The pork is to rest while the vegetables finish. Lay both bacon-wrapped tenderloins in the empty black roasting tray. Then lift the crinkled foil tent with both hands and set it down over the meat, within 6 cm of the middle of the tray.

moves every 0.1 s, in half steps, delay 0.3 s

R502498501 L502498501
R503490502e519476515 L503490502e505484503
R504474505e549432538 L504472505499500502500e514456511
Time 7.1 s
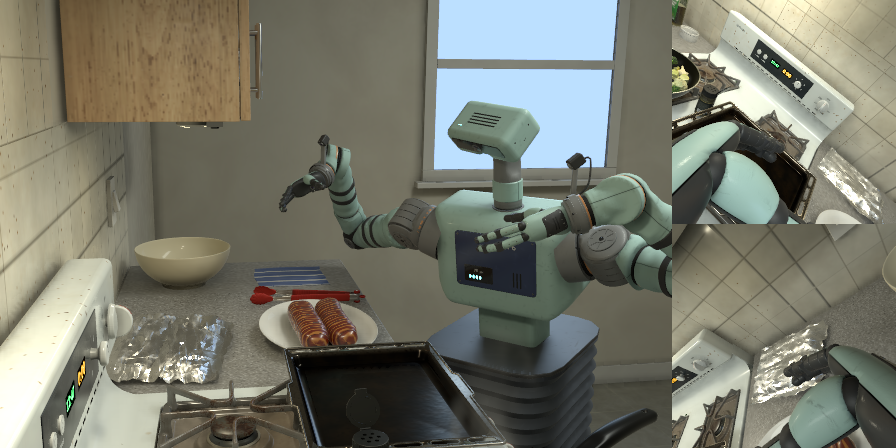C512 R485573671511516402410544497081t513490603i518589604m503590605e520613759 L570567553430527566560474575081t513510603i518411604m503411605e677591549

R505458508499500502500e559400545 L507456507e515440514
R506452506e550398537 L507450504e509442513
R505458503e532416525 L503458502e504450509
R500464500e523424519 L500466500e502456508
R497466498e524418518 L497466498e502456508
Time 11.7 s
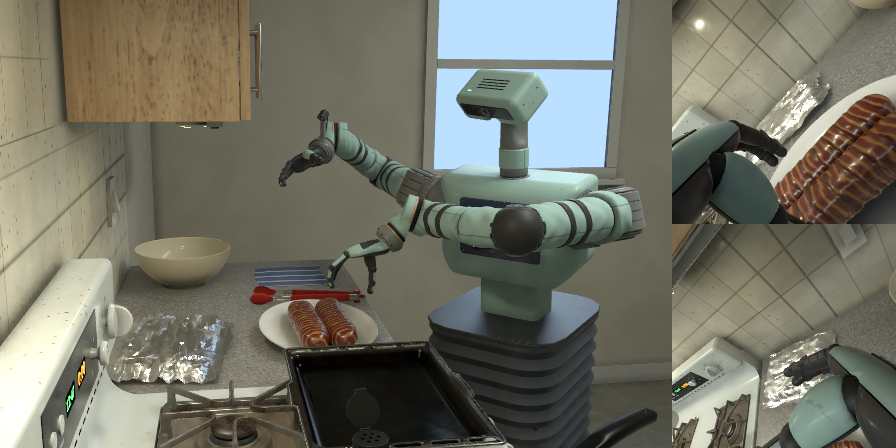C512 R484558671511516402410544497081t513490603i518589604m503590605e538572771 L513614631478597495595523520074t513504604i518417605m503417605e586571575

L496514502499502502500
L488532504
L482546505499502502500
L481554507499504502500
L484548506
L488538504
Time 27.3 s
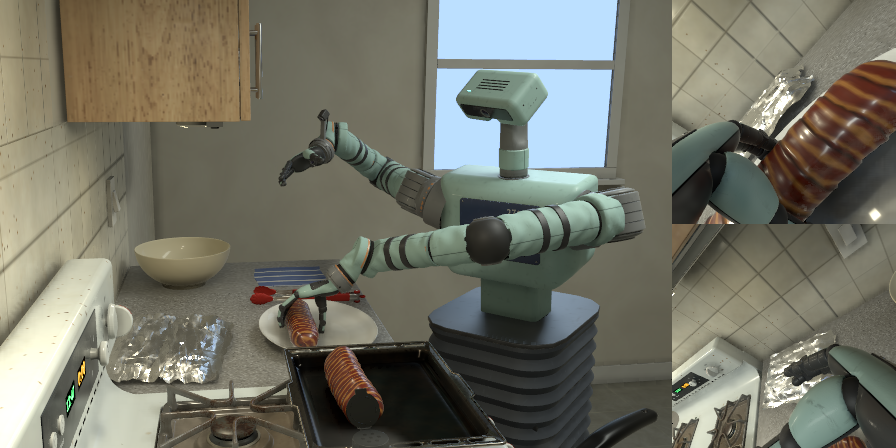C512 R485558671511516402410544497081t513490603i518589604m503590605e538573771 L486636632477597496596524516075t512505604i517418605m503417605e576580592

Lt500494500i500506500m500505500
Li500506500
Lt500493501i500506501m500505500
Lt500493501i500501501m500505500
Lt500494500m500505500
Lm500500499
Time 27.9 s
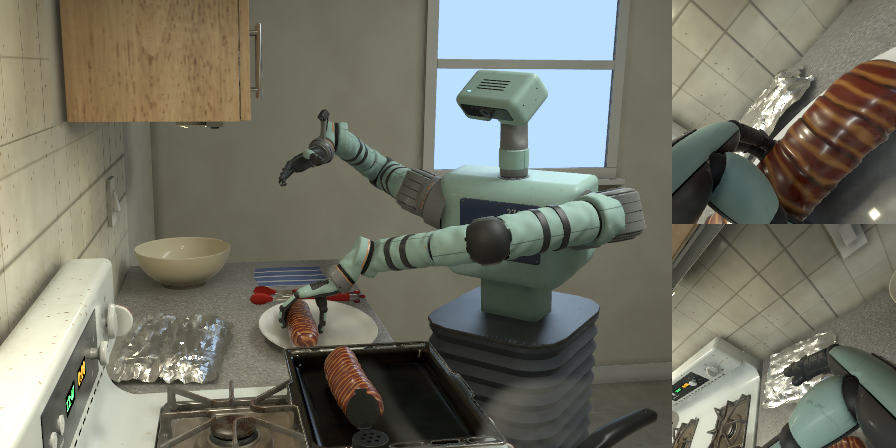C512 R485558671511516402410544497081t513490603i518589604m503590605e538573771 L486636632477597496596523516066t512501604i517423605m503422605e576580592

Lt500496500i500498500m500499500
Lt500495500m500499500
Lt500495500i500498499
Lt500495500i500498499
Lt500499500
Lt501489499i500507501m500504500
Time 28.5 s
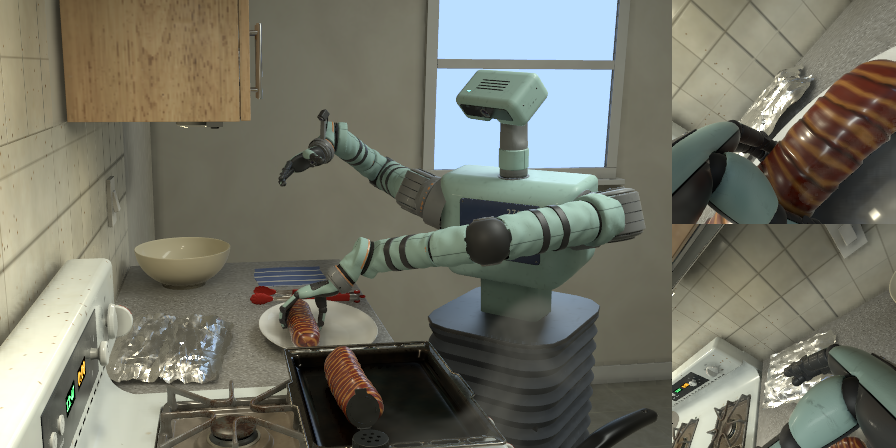C512 R485558671511516402410544497081t513490603i518589604m503590605e538573771 L486637632477597496596524516058t512493604i517422606m503423605e576580592

Lt502477497i500515501m500508499
Lt502470494i500520500m500511499
Lm500511499
Lt502471492i499520498m500512498
Lt503472491i499521497m500511498
Li499519497
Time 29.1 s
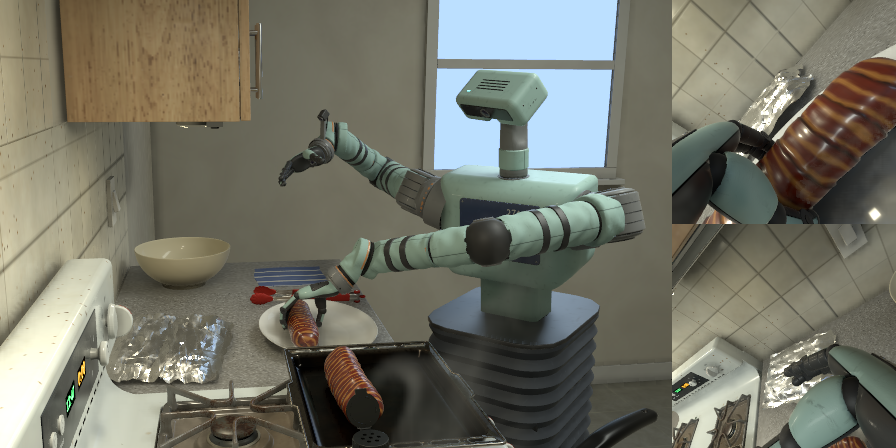C512 R484558671511516402410544497081t513490603i518589604m503590605e538573771 L486637632476597496596524516048t513487604i518426606m503427605e576580592

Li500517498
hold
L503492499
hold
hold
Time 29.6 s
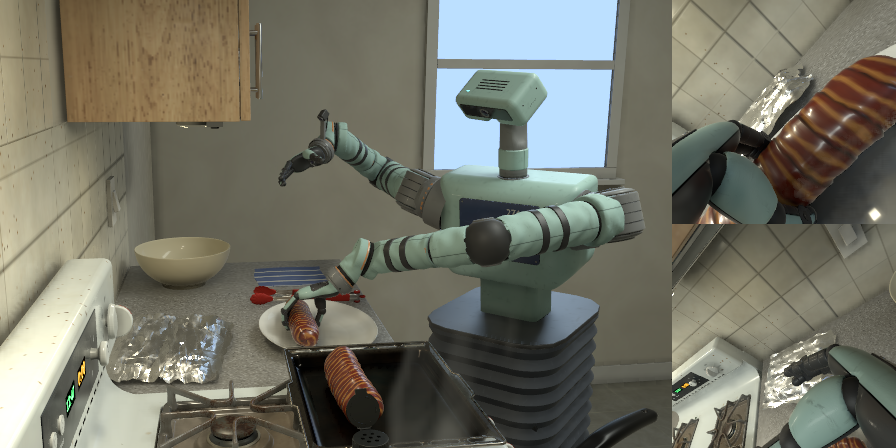C512 R484558671511516402410544497081t513490603i518589604m503590605e538573771 L486637632476597496596524516041t513485604i518431605m503432605e576580592

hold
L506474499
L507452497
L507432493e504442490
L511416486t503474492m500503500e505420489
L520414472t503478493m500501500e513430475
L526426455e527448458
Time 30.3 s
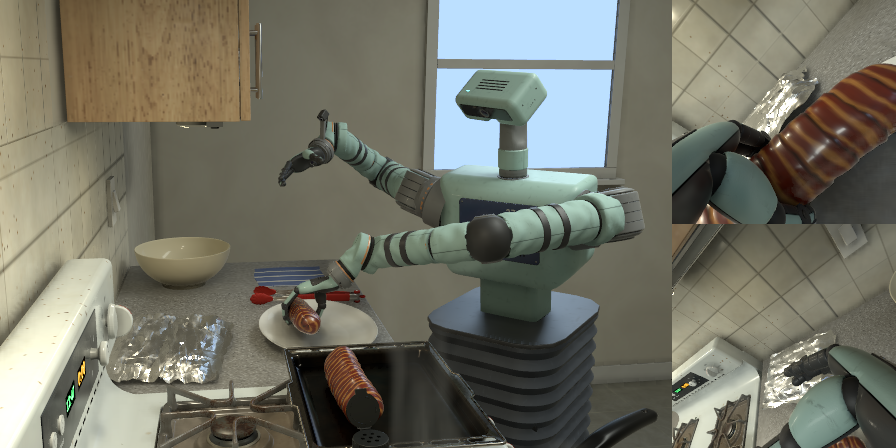C512 R484558671511516402410544497081t513490603i518589604m503590605e538573771 L486632631476597496596524516036t512482604i518432605m503436604e576578591

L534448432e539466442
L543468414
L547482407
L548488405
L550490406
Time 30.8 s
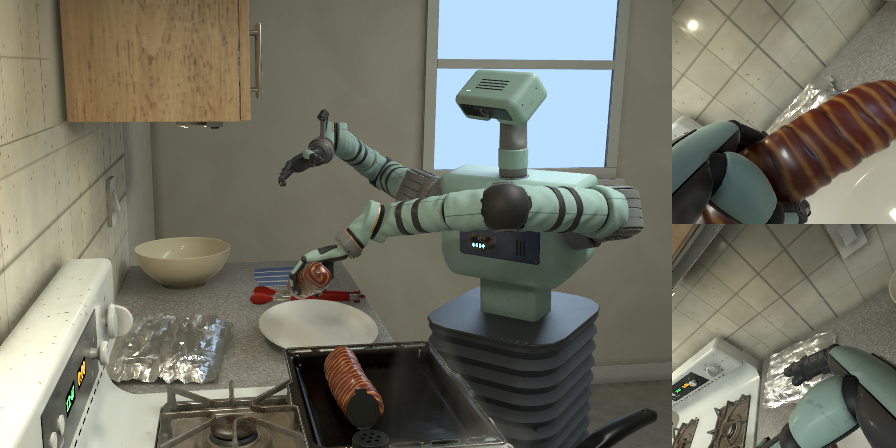C512 R484558671511515402410544497081t513490603i518589604m503590605e538572771 L492614618476597496596524516029t512478603i518434604m503439603e586561577

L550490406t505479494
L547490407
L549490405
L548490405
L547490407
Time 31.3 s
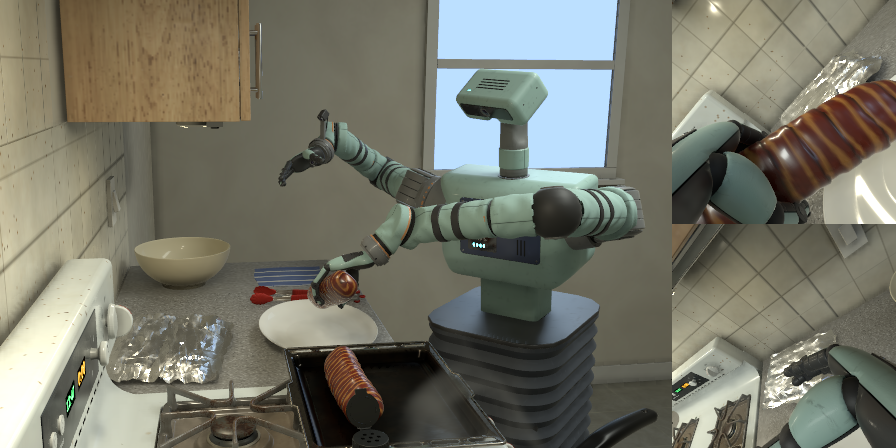C512 R484558671511515402410544497081t513490603i518589604m503590605e538573771 L505612592476597496596524516029t512479603i518434604m503439603e604561559

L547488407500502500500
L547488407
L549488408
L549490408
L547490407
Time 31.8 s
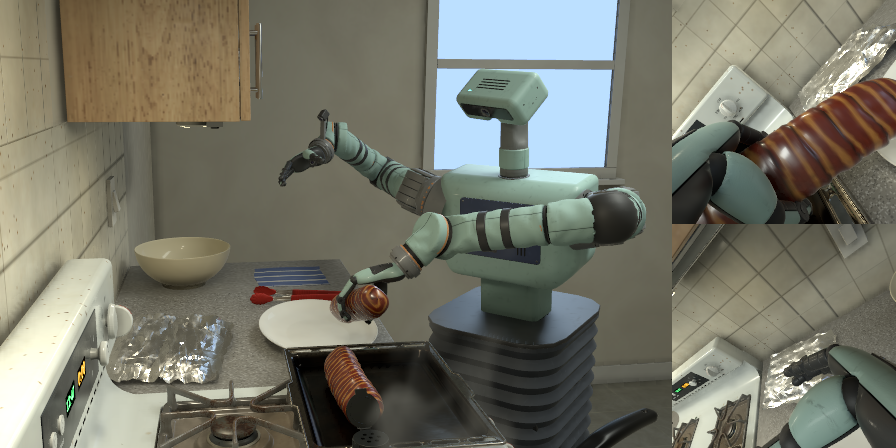C512 R484558671511515402410544497081t513490603i518589604m503590605e538573771 L516610568476597496596524515029t513479603i518434604m503439603e619560551

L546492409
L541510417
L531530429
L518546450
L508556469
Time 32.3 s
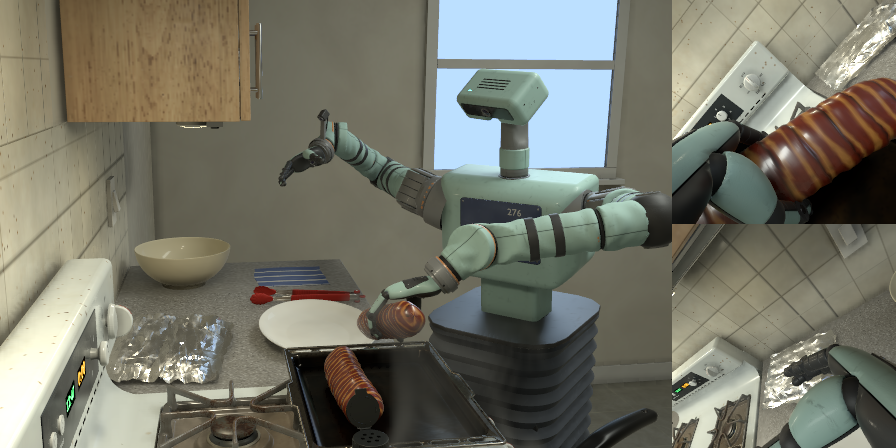C512 R485558671511516402410544497081t513490603i518589604m503590605e538573771 L528609542476597496596524515029t513479603i518434604m503439603e634561547

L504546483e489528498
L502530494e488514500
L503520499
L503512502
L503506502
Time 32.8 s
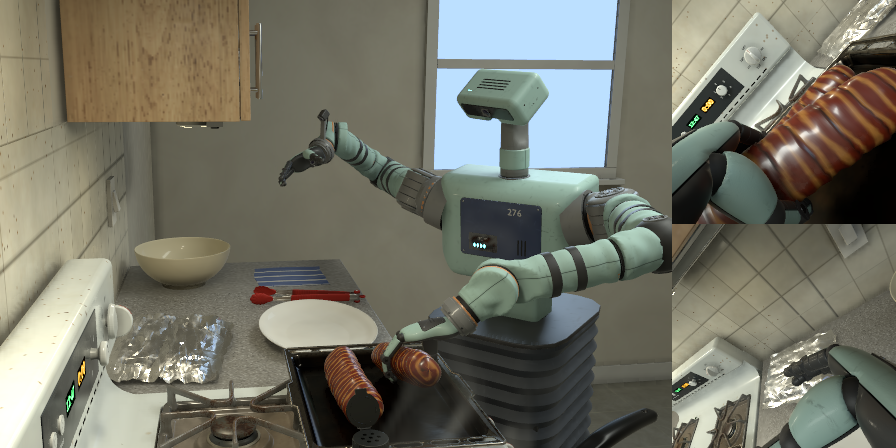C512 R485558671511516402410544497081t513490603i518589604m503590605e538573771 L532623529476597497596524515029t514479603i518434604m503439603e636570546

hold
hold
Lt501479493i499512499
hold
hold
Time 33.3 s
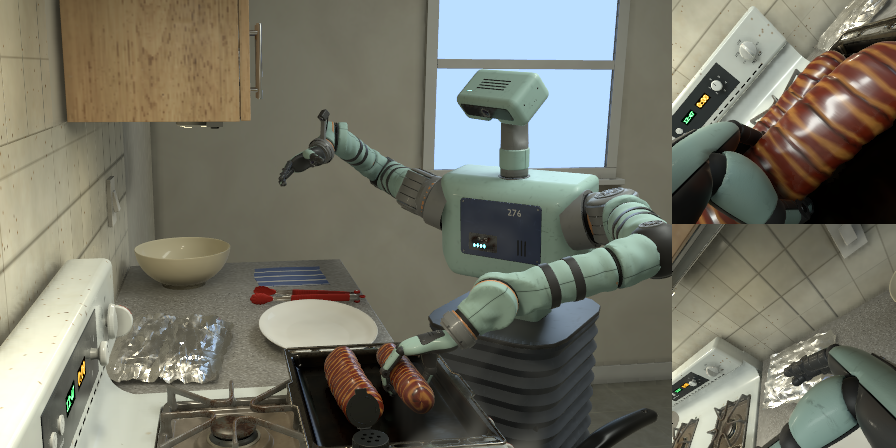C512 R485558671511516402410544497081t513490603i518589604m503590605e538573771 L532627529476597496596524515029t514479603i518435604m503439603e635572546

L503494502
L502496504
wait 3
L504496500t500489498i500506500
Lt501500500i500501500
Lt500501500i500499500m500499500
L502496501t500501500i500499500m500498500
Lt500501500i500499500m500497500
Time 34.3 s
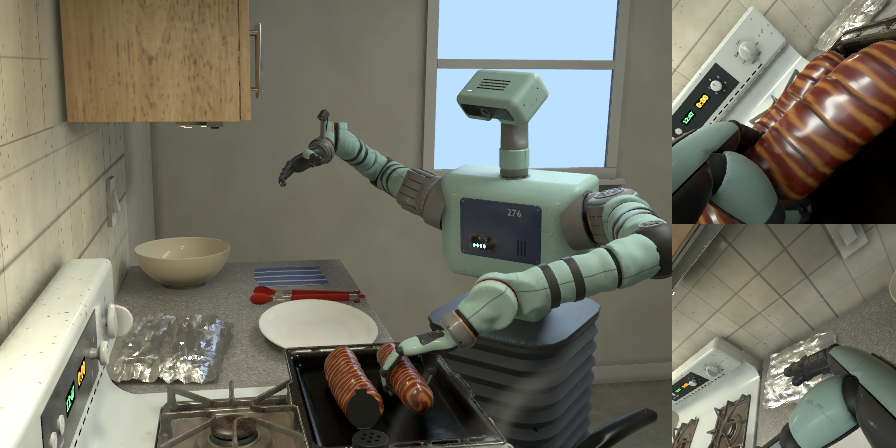C512 R485558671511516402410544497081t513490603i518589604m503590605e538573771 L532627529476597496596524515030t514479603i518434604m503439603e635572546

Lt500502500i500498500m500497500
Lt500512501i500492501m500490501
Lt499521500i500485500m500484501
Lt499527500i500484500m500479501
Lt499527497i500491500m500483499
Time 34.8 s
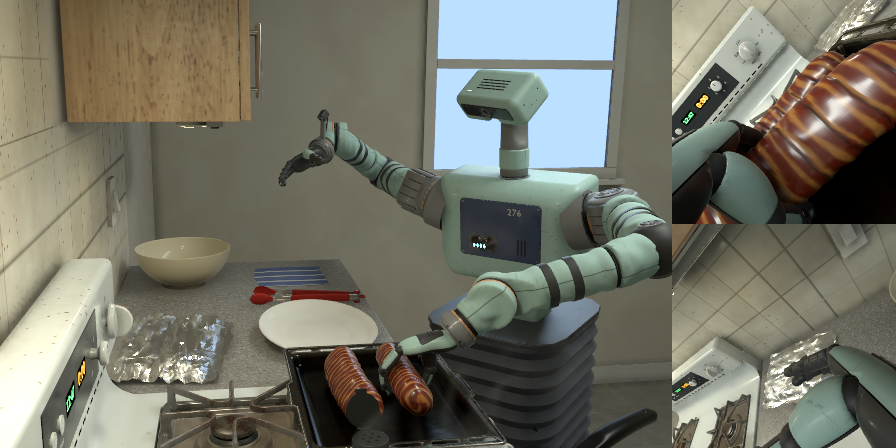C512 R484558671511516402410544497081t513490603i518589604m503590605e538573771 L532627529476597496596524515041t514484604i518428605m503433604e635572546

Lt500522496i500499500m500495500
Lt500516495i500504500m500503500
Li500504501
Lt500504498i500502500
Lt501500500
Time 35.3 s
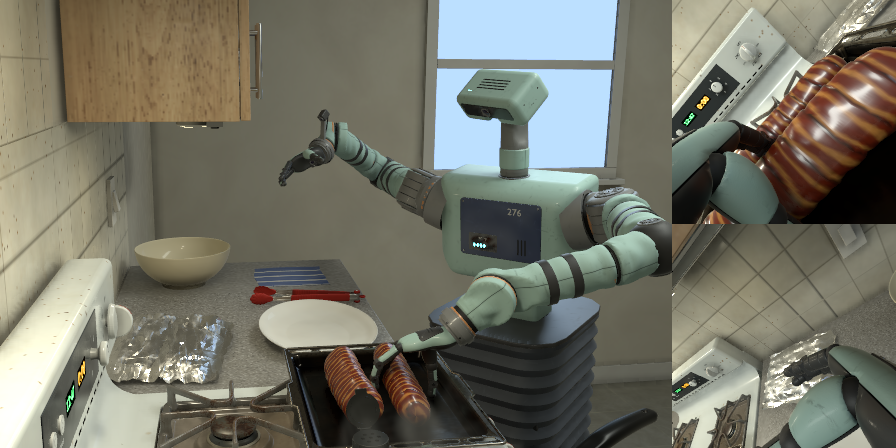C512 R484558671511515402410544497081t513490603i518589604m503590605e538573771 L532626529477597496596524515081t513513602i518415605m503414605e634572546

L504500500t500497501
Lt499495502
L504498500t499493502
Lt500492502
L503498499t502491502
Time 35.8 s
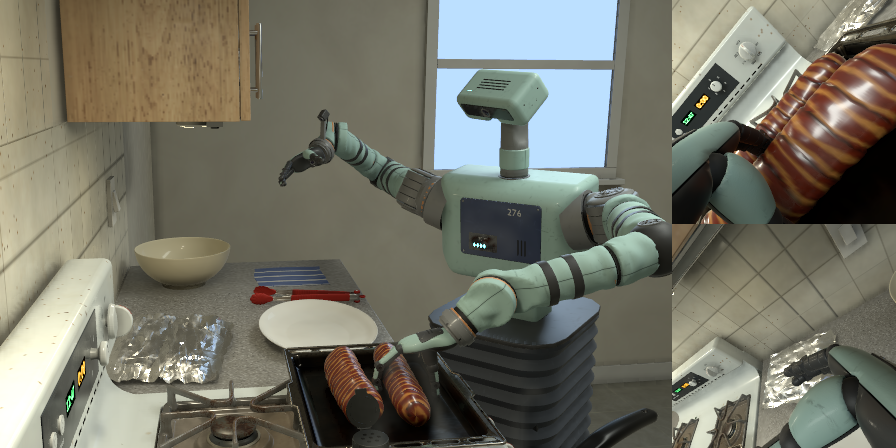C512 R485558671511516402410544497081t513490603i518589604m503590605e538573771 L532626529477597496596524515081t513514601i518418605m503417605e635572546

L502496501t503492502
L502496501t502493501
L502494501t501495501
L503492499t500497501
L503482502t498501500
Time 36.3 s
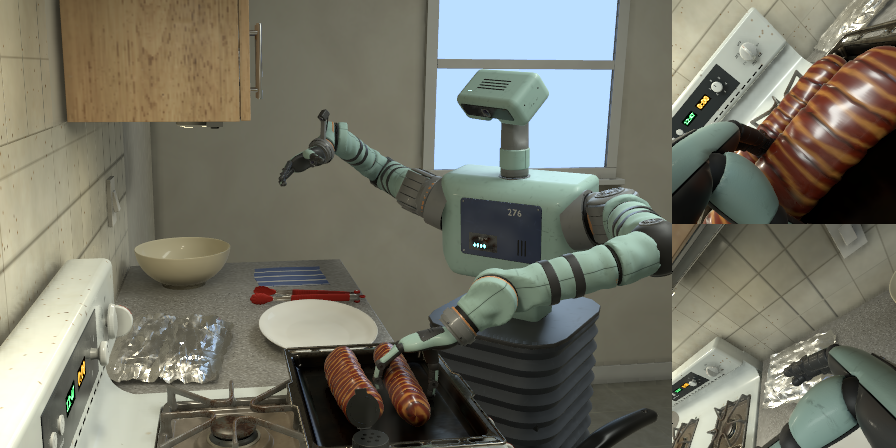C512 R485558671511516402410544497081t513490603i518589604m503590605e538573771 L532626529476597496596524515074t514504604i518417605m503417605e635571546

L507466504t498502500
L509444508
L508424514
L502418527501504503500t500501500
L488426549501508506500
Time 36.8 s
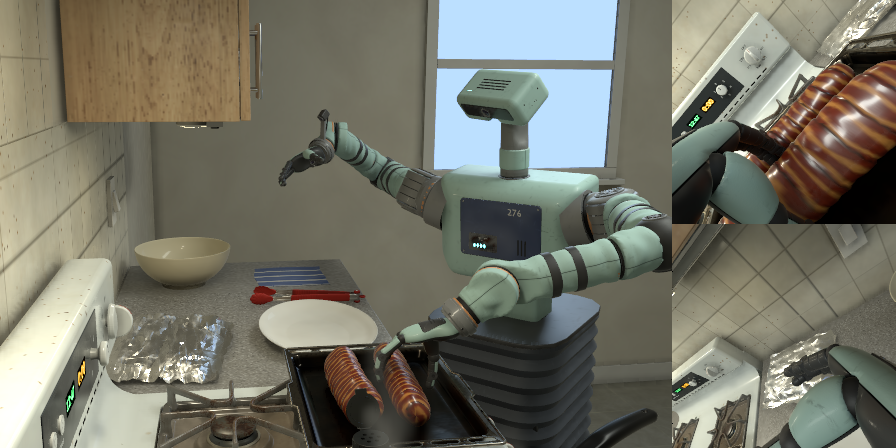C512 R485558671511516402410544497081t513490603i518589604m503590605e538573771 L533621530476597496596524515073t513503605i518417605m503417605e636570546

L471446567501512510500
L458472580501516513500e473492504
L451490585502516515500e466502505
L449496588501518517500e459512505
L449498588501518517500e458514506
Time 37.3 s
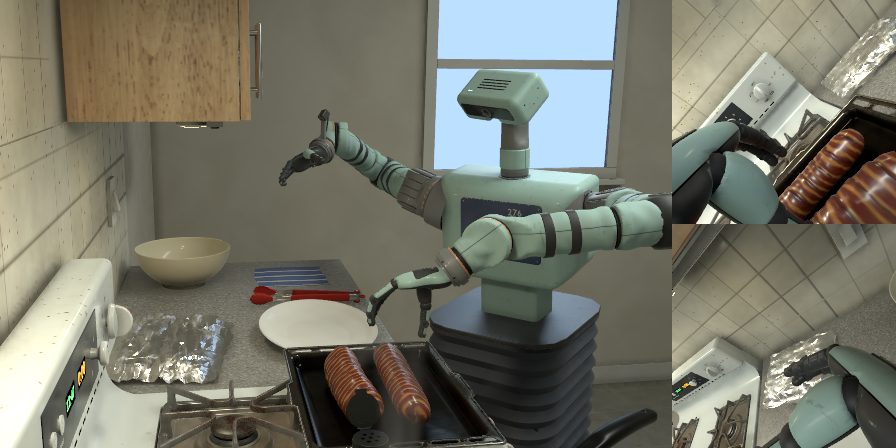C512 R485558671511515402410544497081t513490603i518589604m503590605e538573771 L528603542470595498595530509075t513504605i518417605m503417605e637561547

L450498587502518515500e452524508
L450496589502518515500e451532509
L451496588501518517500e449534513
L452498583499516516500
L454498580500516514500
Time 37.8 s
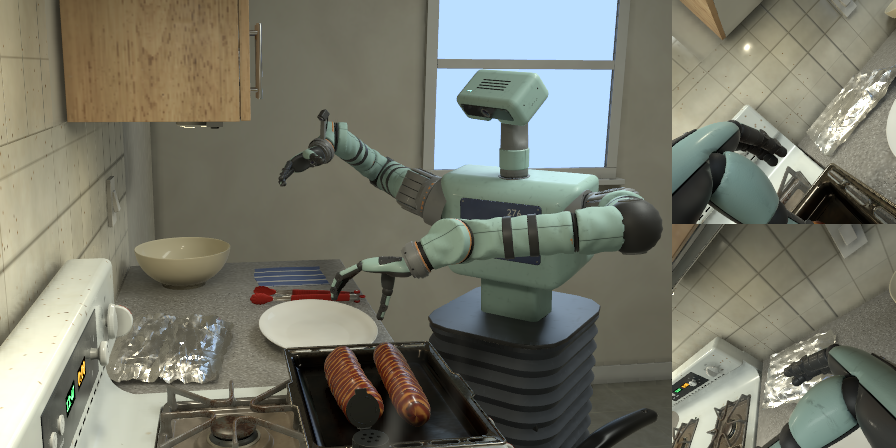C512 R485558671511516402410544497081t513490603i518589604m503590605e538573771 L513602567457590505590543493075t513504605i518417605m503417605e626563549

L464498565501514513500
L477496544501510510500
L488496523500504507500
L498498511
L503498502
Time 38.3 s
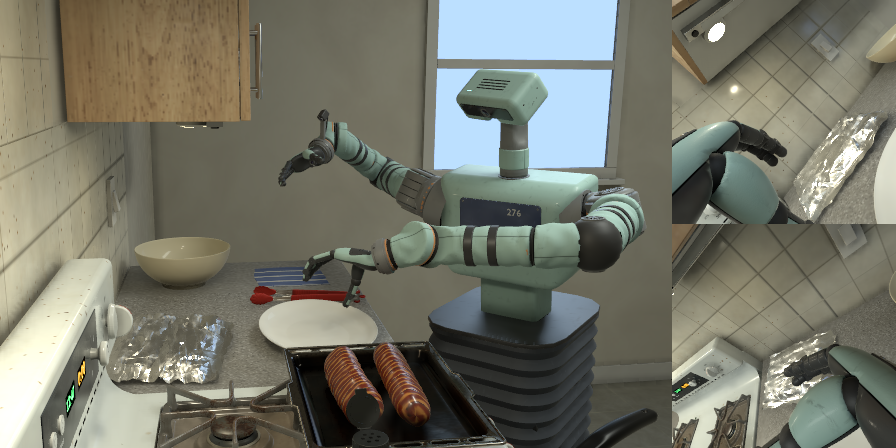C512 R484558671511515402410544497081t513490603i518589604m503590605e538573771 L500602588448584513582554481075t513504605i518417605m503417605e612572553

hold
hold
R502498501
R497506501503500502500
R487520501507500504500e483522496
R477538499509500508500e474540493
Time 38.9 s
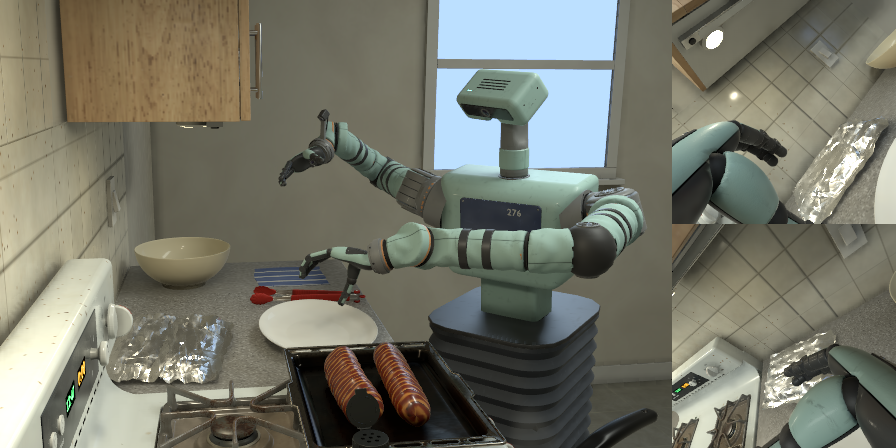C512 R485558671511516402410544497081t513490603i518589604m503590605e538573771 L499602590446583513581556480075t513504605i518417605m503417605e610575554

R466556497516500512500e469546490
R460572491524498515500e459552483
R457584482529496518500e448556474
R455594474534496521500e443560466 Le500500500
R455600462540494526500e437564457
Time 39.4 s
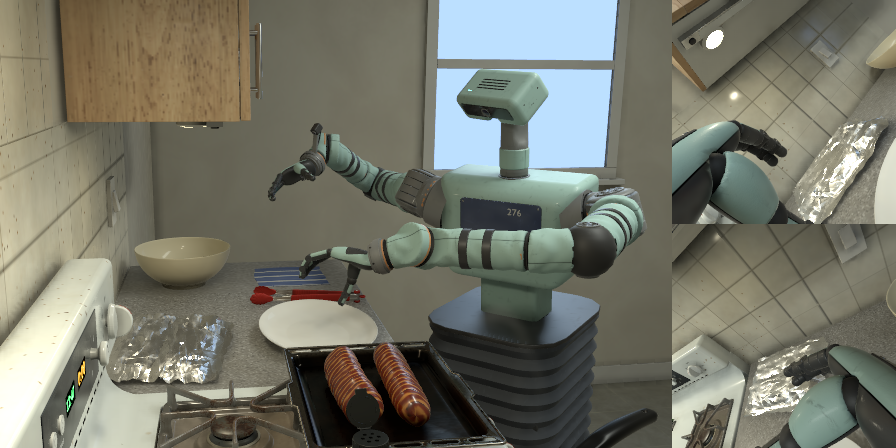C512 R478569671510526404407537500081t513490603i518589604m503590605e533580770 L499602590446583513581556480075t513504605i518417605m503417605e610575554

R459600453544492531500e431558444
R463594443548490536500e428552438
R465584435551490542500e426544429
R469568433553490548500e430534424
R473548435552488549500e435524423
